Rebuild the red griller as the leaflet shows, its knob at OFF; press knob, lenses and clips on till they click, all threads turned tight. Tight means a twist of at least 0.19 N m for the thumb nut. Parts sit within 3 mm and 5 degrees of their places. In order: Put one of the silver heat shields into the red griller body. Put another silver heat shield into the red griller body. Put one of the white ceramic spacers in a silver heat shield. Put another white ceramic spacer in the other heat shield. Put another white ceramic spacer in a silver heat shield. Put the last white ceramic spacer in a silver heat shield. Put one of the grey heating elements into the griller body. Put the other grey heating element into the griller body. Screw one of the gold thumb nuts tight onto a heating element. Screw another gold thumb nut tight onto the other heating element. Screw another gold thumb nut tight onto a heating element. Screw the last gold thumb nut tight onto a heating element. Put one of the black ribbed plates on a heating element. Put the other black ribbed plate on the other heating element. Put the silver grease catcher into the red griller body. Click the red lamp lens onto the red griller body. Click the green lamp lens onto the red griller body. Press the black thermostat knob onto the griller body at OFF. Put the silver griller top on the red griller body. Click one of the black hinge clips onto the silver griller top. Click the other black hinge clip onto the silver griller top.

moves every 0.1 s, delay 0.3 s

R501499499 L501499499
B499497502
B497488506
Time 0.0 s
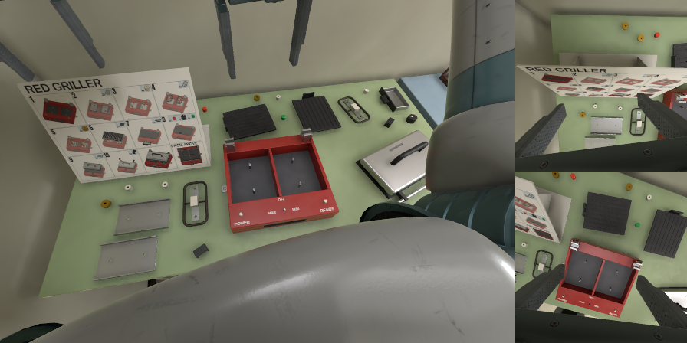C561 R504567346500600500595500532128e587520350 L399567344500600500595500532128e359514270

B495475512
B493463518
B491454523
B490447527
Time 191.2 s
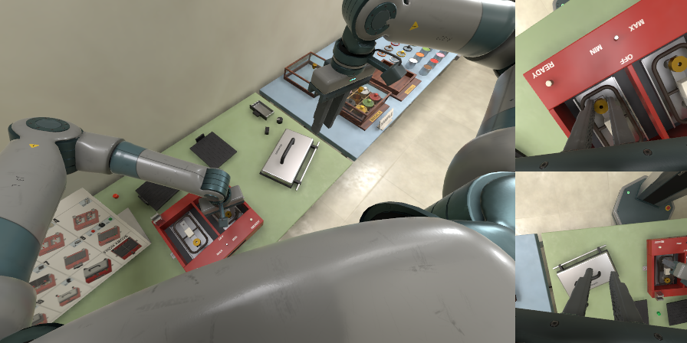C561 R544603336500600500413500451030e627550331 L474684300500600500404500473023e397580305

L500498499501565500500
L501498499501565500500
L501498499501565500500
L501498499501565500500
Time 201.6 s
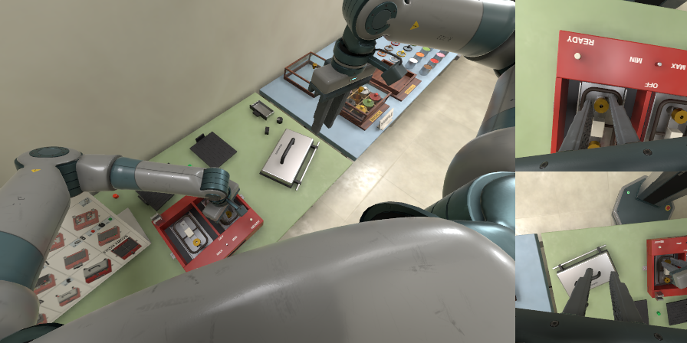C561 R544603336499600500413499451030e627550331 L474684300500600500460500409030e392594295

L499499499500434500500
L499499499500435500500e504530476
L499500499500435500500
L499500499500435500500
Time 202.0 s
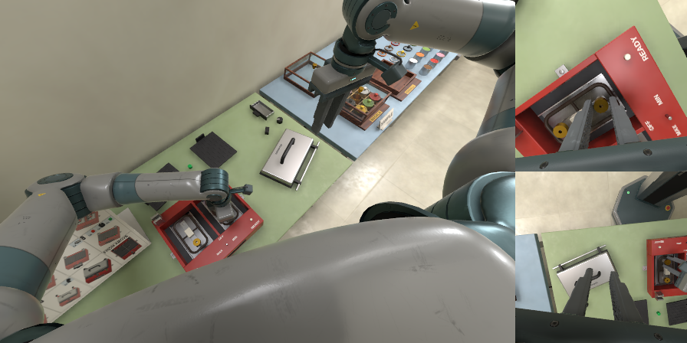C561 R544603336499600500413499451030e627550331 L474684300501600500540500408030e390607286

L499500498500434500500
L499500499500434500500e512529474
L499500499501435500500
L500500499501436500500
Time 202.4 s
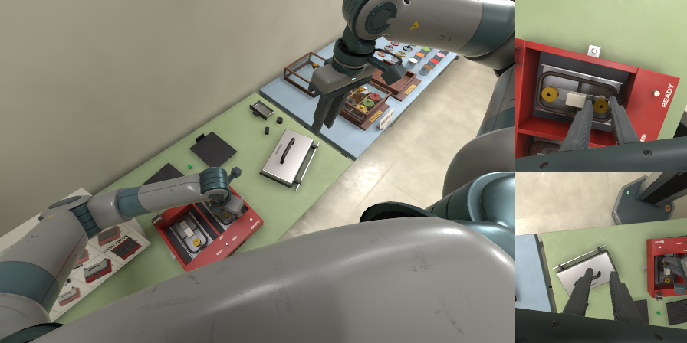C561 R544603336499600500413499451030e627550331 L474684300500600500594500467030e392618277

L499500498500451500500
L500499498500473500500
hold
L500499499501499500485
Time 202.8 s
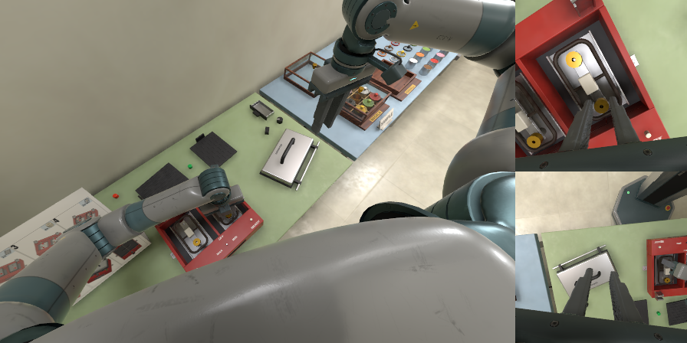C561 R544603336500600500413499451030e627550331 L474684300500600500589500546030e397629266

hold
hold
L499500499500500500500
L499500499500501500500
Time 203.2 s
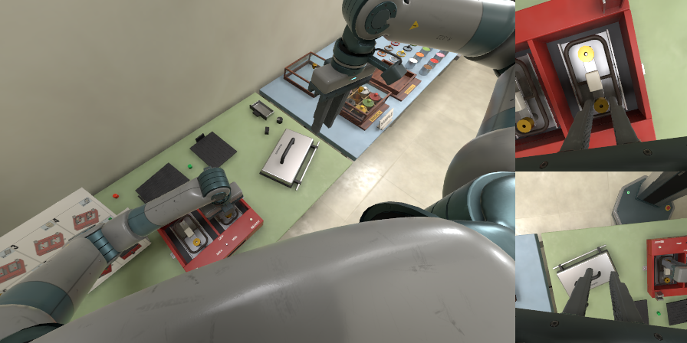C561 R544603336499600500413499451030e627550331 L474684300500600500581500559024e399632263

L499500499500516500492
L499500499500539501500e488480521
L499499499500556501500
L499499499500563501500
L499499499500565500500
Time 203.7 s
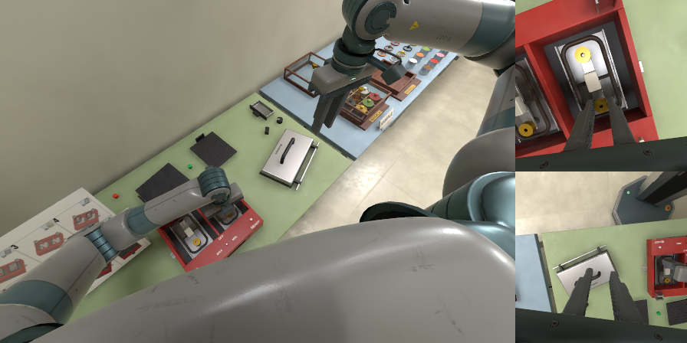C561 R544603336499600500413499451030e627550332 L474684300500600500587500549023e398632264

L499499499500565500500e489467530
L499499499500565500500
L499499499501565500500
L499499499501565500500
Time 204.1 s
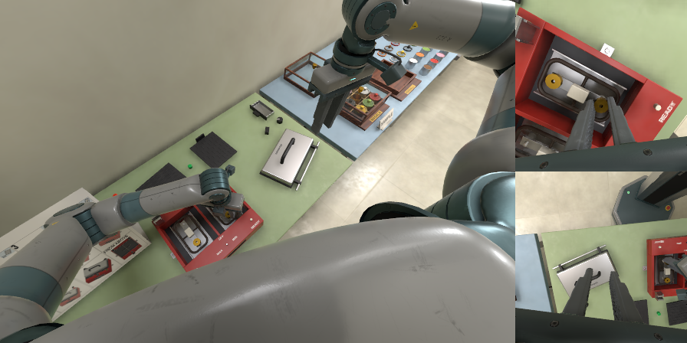C561 R544603336500600500413499451030e627551331 L474684300500600500596500473023e393622274

L499499499501565501500e499466528
L499499499501565501500
L499499499501565501500
L500499499501565501500
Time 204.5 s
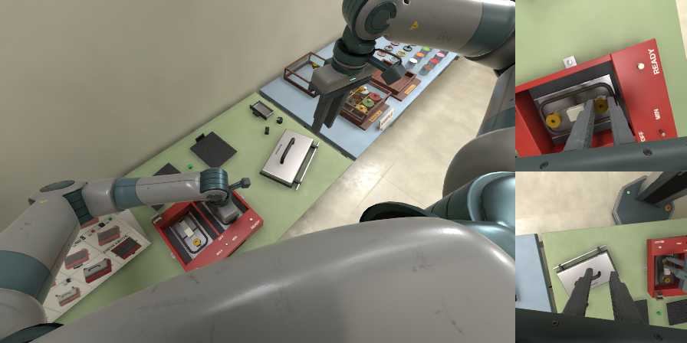C561 R544603336500600500413499451030e627550331 L474684300501600500545500411023e390610283

L500499499501565501500
L500499499501565500500
L500499499500566500500
L500499499500566500500
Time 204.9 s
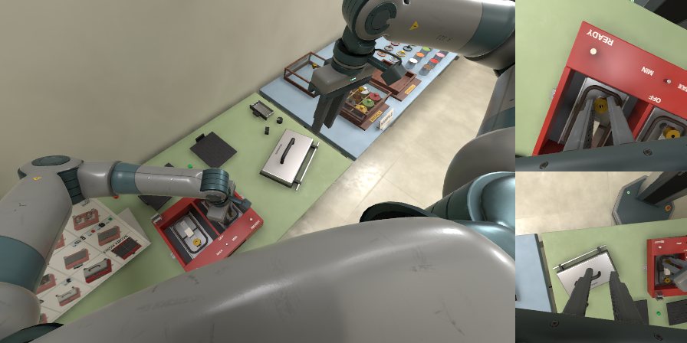C561 R544603336500600500413500451030e627550331 L474684300500600500466500406023e391598293

L500499499501565500500e515464523
L500499499501565500500
L500499499501565500500
L500499499500565500500
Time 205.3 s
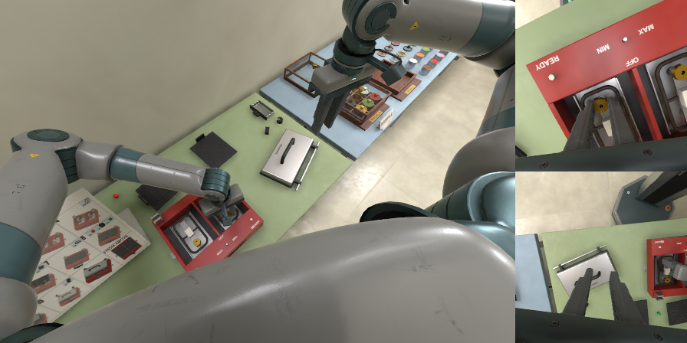C561 R544603336500600500413500451030e627550331 L474684300500600500407500462023e394587301

L500498499500565500500
L500498499501565500500
L500498499501565500500
L500498499501565500500
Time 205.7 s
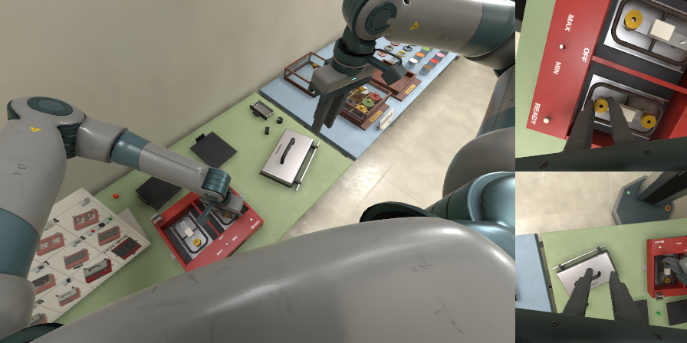C561 R544603336500600500413500451030e627550331 L474684300500600500409500542023e401573309

L500498499501565501500
L500498499501549501500
L500498499500527500500
L500498499500509500500
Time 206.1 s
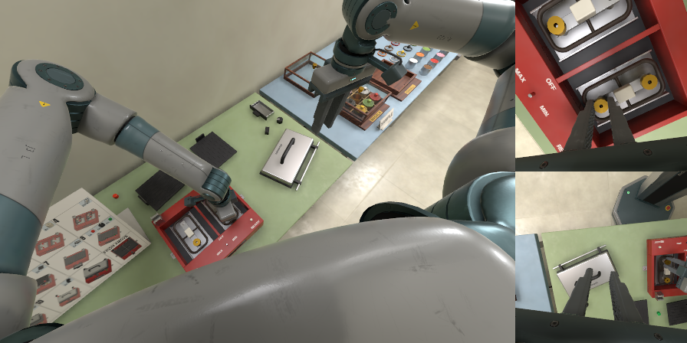C561 R544603336500600500413500451030e627550331 L473684300500600500469500595023e411561315

hold
hold
hold
hold
